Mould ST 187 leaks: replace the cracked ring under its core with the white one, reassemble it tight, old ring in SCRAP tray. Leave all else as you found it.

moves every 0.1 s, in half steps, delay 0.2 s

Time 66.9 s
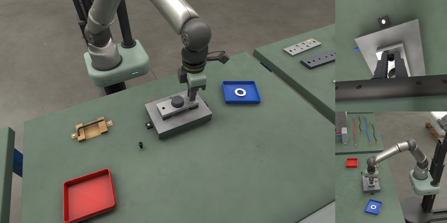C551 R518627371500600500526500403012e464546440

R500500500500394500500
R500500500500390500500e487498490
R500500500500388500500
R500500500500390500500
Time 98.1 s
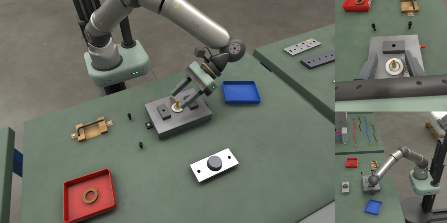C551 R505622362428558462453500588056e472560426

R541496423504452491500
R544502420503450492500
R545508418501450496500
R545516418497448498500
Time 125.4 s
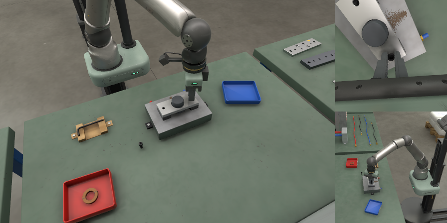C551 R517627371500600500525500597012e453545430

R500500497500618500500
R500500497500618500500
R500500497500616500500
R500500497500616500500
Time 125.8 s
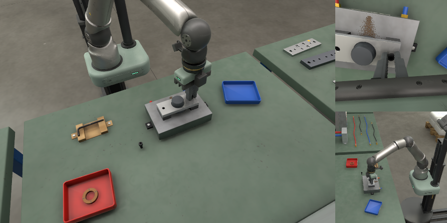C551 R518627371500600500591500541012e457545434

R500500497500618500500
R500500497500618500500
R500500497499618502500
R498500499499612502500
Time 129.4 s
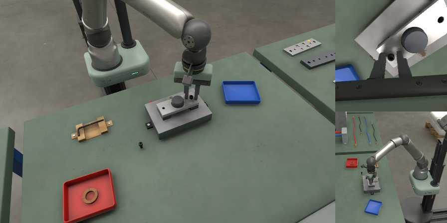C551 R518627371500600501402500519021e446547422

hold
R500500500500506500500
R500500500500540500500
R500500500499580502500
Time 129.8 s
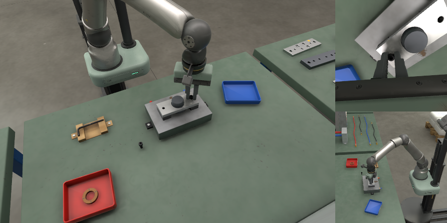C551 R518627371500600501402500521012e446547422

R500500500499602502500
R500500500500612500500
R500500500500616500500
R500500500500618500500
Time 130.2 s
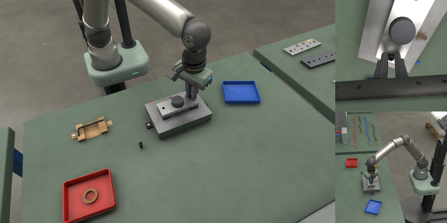C551 R517627371500600500440500580012e449546425

R500500500500618500500
R501500498500618500500
R501500498502616501500
R501500498502616501500
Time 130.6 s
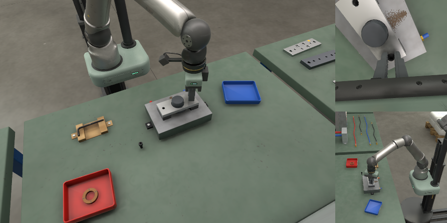C551 R517628371500600500526500597012e453545429

R500498497500618500500
R500498497500618500500
R500498497499618502500
R500498497499618502500
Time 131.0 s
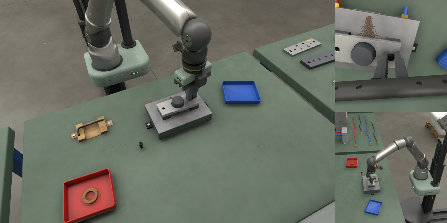C551 R518628371500600501591499541012e456545433

R500498497499616502500
R500498497500616500500
R500498497498618499500
R500498497499616502500
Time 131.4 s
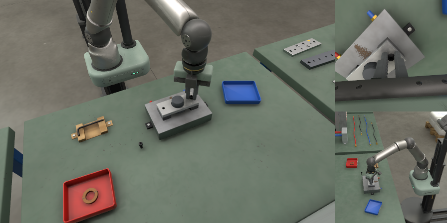C551 R518628371500600501589500455012e460546436

R500498497499610502500
R498498499499596502510
R498498499500556500509
R498498499500518500500
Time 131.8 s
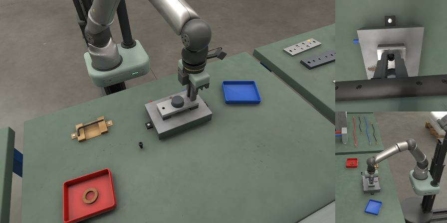C551 R518628371500600501528501404020e464546440

hold
R500502500500494500500
R500502500500458500500
R500500500498420499500
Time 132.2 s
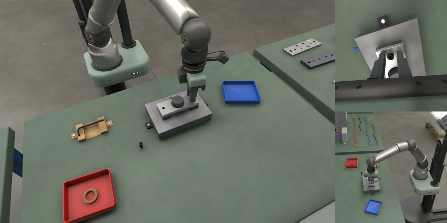C551 R517627371500600501521501402021e464546440

R500498500498398499500
R500500500500388500500
R500500500500382500500
R500500500500382500500
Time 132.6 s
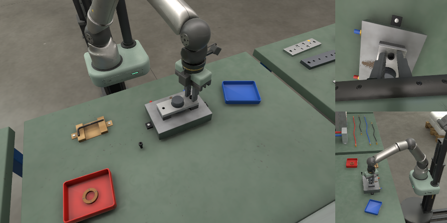C551 R517627371500600500580500441021e461546437

R500500500500382500500
R501500498500382500500e489500489
R500500500500384500500
R502500501500384500500
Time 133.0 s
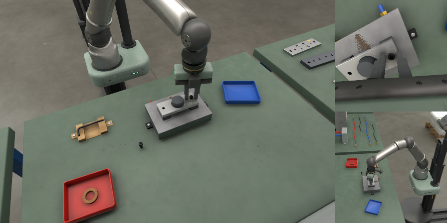C551 R517627370500600500597500526021e457545434

R500500500500382500500
R500500500500382500500
R500500500500384500500
R500500500500384500500
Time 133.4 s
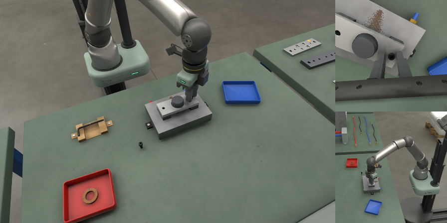C551 R518627371500600500540500592021e454545430

R499500502500382500500
R500502500500382500500
R500502500500384500500
R500500500500384500500
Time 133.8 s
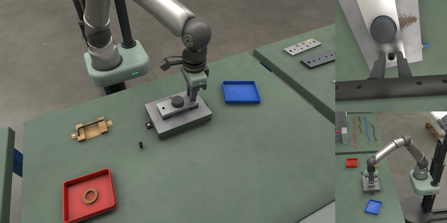C551 R517627371500600500454500589021e450546426

R500498500500390500500
R500500500501406498500
R500500500501444498500
R500500500500480500500
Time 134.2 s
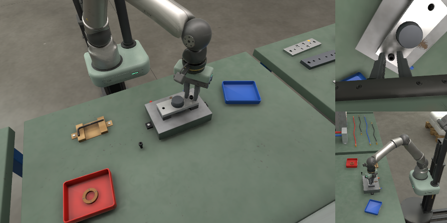C551 R518627371500600500404500527021e447547422

hold
hold
R498500499500502500479
hold
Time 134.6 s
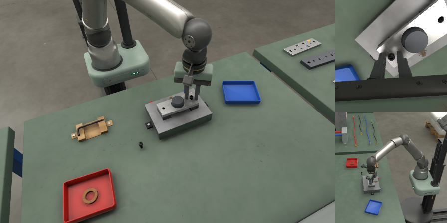C551 R518627371500600500402500519021e446547422

R500500500
hold
R500500500500506500500
R500500500500540500500
R500500500500580500500
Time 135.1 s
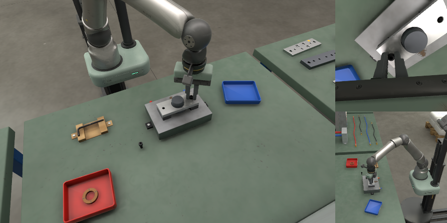C551 R518627371500600500402500520012e446547422

R500500500500604500500
R500500500500612500500
R500500500500616500500
R500500500500618500500
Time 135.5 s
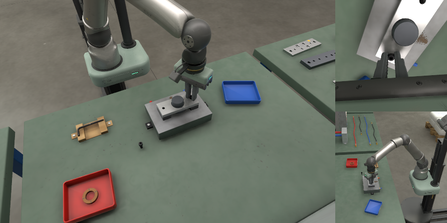C551 R517627371500600500432500573012e449546425

R501500498500618500500
R501500498500616500500
R501500498502618501500
R501500498502618501500
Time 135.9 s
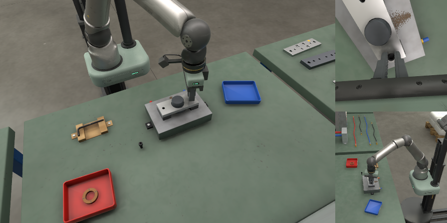C551 R517627371501600500514500599012e453545429

R501500498499616502500
R500500497499616502500
R500500497500618500500
R500500497500618500500
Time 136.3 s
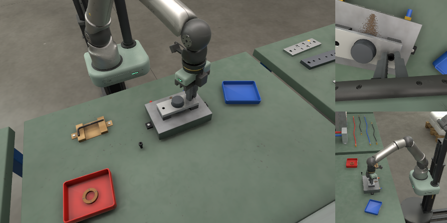C551 R517627371500600501586500551012e456545433

R500500497499618502500
R500500497499618502500
R500498497499618502500
R500498497499616502500
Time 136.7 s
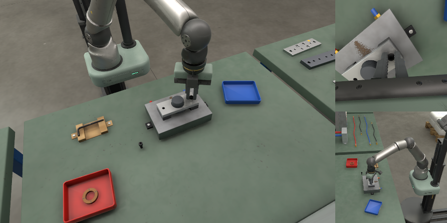C551 R518628371500600501593500464012e460546436

R498498496500608500500
R497498498500594500510
R497498498499558502509
R500500500
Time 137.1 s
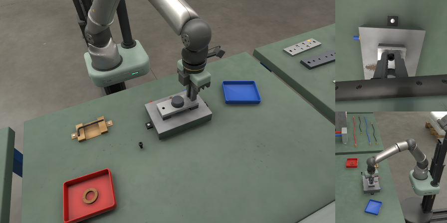C551 R518628371501600501536501407013e464546440

hold
R500500500500492500500
R500500500500458500500
R500500500500420500500
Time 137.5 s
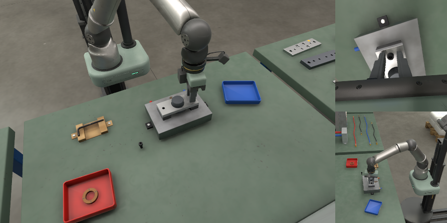C551 R517627370500600500520500402021e464547440

R500500500500398500500
R500500500500388500500
R500500500500384500500
R500500500500382500500
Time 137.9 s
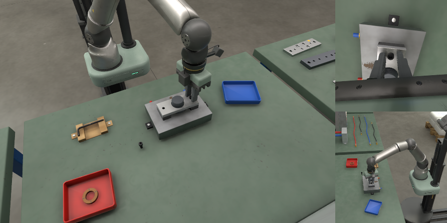C551 R518627371500600500574500432021e461546437

R500500500501382498500e487498487
R500500500501382498500
R500500500500382500500
R500500500500384500500
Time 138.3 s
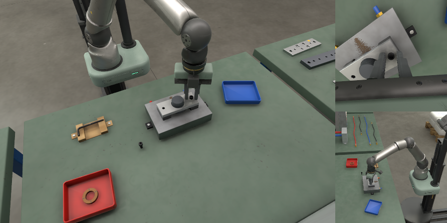C551 R517627370500600500599500515021e457545434

R500500500500384500500
R500500500500382500500
R500502500500382500500
R500502500498382499500
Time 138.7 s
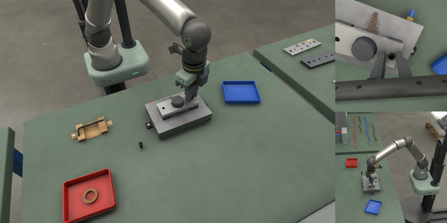C551 R517627370500600500550500586021e454545430

R500500500500384500500
R500498500500384500500
R500500500500382500500
R499500502500384500500
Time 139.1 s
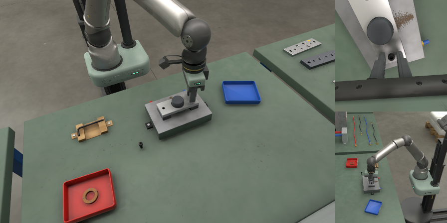C551 R518627371500600500464500593021e450546426

R500500500500392500500
R500500500500406500500
R500500500500442500500
hold
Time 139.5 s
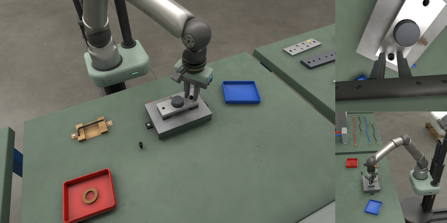C551 R517627371500600500406500535021e447547422

hold
hold
R500500500500500500479
hold
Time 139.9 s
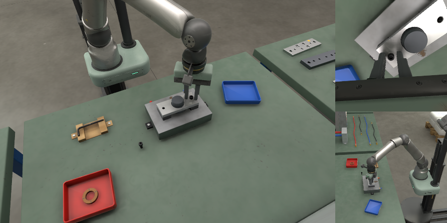C551 R517627371500600500402500519021e446547422

hold
hold
R500500500500522500500
R500500500500558500500
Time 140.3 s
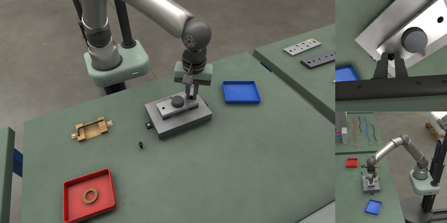C551 R518627371500600500402500519012e446547422

R500500500500588500500
R500500500500602500500
R500500500500608500500
R500500500500610500500
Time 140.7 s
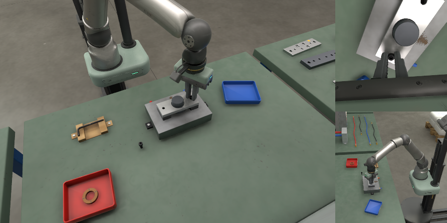C551 R517627371500600500429500571012e449546425

R500500500500610500500
R500500500500612500500
R501500498500612500500
R501500498500610500500
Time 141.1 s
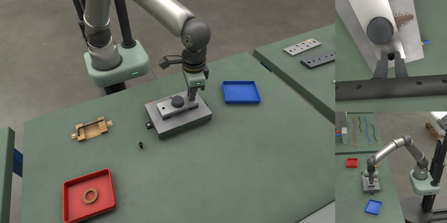C551 R517627371500600500506500600012e452545429

R501500498500610500500
R500500497500610500500
R500500497500610500500
R500500497500612500500
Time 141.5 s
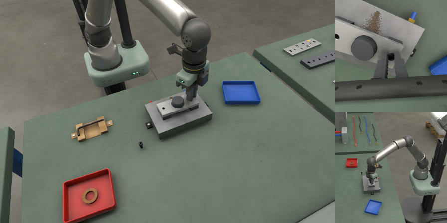C551 R517627371500600500578500562012e455545432

R500500497500612500500
R500500497500610500500
R500498497500610500500
R500498497500612500500
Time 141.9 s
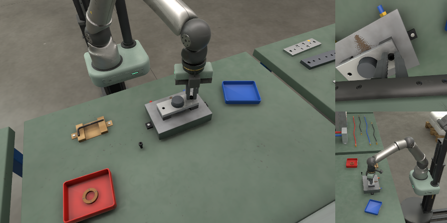C551 R518628371501600500599500483012e459545435

R500498497499612502500
R500498497500610503500
R498498499500610500500
R498498499500612500500
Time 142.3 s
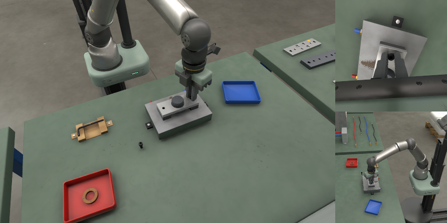C551 R518628371500600501553501415012e463546439

R498498499500608500500e523506520
R501498498499598502500
R501498498499572502513
R500500497500536500500
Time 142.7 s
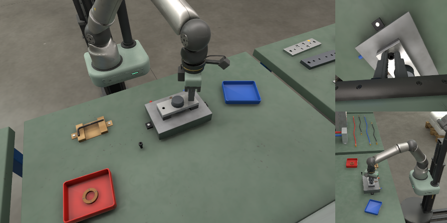C551 R517628371500600501476501403012e467547442

R498500499
hold
hold
hold
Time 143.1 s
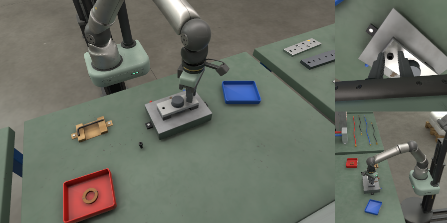C551 R517627371500600501461501408025e468548443

R500486500
R500472500500498500500
R497470498500494500500
R493476492500486500500
R481482483500466500500
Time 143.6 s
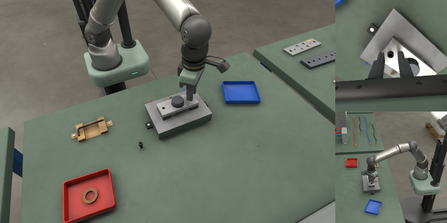C551 R517623371500600500462500408025e467547443

R469486471500444500500
R459490461500428500500
R454492458500418500500
R451496455500412500500
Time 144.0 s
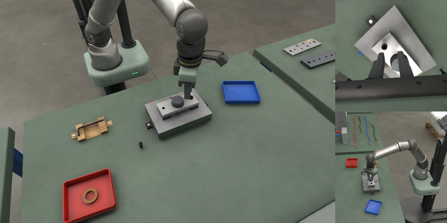C551 R512620366500600500493500400025e463546439

R451502455500412500500
R451510455500412500500
R451514455500412500500
R453520456500412500500
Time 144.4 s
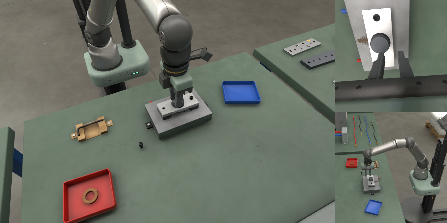C551 R501619356500600500555500417025e456545432

R451524455500412500500
R451528455500412500500
R451532455500412500500
R453536456500412500500
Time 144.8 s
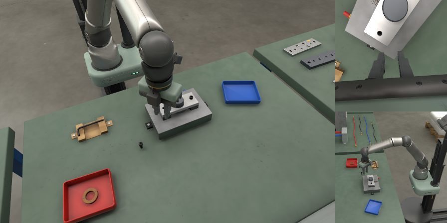C551 R490624346500600500595500469025e450547424

R453538456500414500500
R458534460498422499500
R464530468500434500500
R476520479500456500500
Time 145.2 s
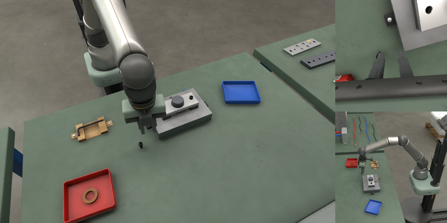C551 R480632337500600500594500534025e444550416

R489512489500478500500
R495504496500492500500
hold
hold
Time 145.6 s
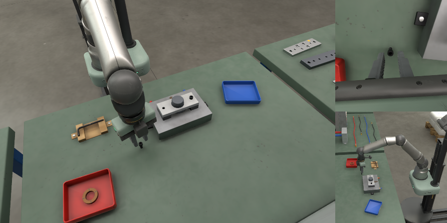C551 R475636333500600500581500559025e442552413

hold
R502504501
R502508501
R500516500
R500522500
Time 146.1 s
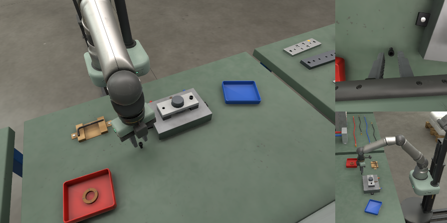C551 R475637333500600500581500559025e442552413

R500520500
R500512500
R500506500
hold
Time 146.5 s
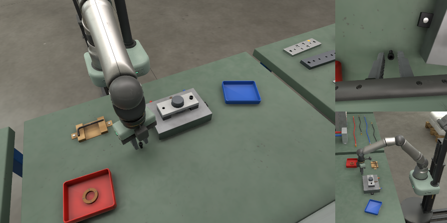C551 R475640333500600500581500559025e443553412

hold
R500500500500500500475
hold
hold
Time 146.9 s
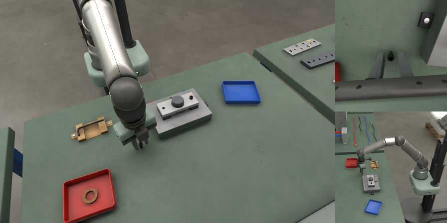C551 R475641333500600500581500559024e443553412

hold
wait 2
R500492500500498500500
R500484500500494500500
R502482504500478500500
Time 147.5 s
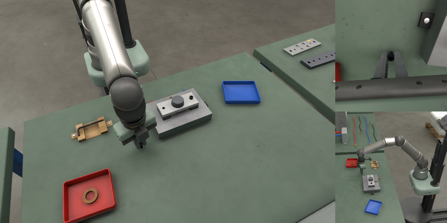C551 R475640333500600500580500559012e443553412

R506480509500460500500
R513470523500438500500
R522460534500418500500
R530452543500410500500
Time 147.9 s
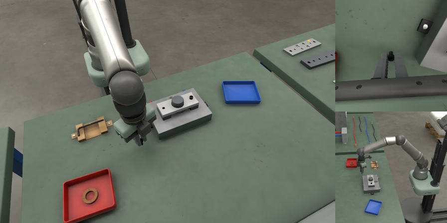C551 R477635335500600500559500581012e441551414

R534448548500408500500
R534450554500406500500
R534456554500406500500
R535466552500406500500
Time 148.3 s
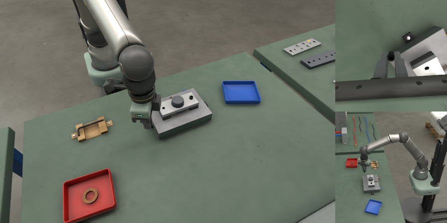C551 R484624346500600500493500600012e438545420

R534478551500406500500
R530490546500406500500
R525500539500408500500
R519506525500414500500
